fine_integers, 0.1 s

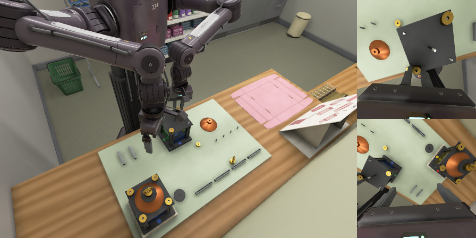R 451 -302 283, 0 0 -100, 41 -91 0, 110. L 363 -63 162, 0 0 -100, -65 -76 0, 21. Base. Camera 712 -543 818, -36 51 -78, 77 64 6
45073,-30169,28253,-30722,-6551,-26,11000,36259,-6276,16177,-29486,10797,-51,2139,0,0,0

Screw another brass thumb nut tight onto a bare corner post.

45080,-30191,28237,-30720,-6550,-23,11000,36275,-6285,16118,-26302,17157,-37,1260,2,-2,4
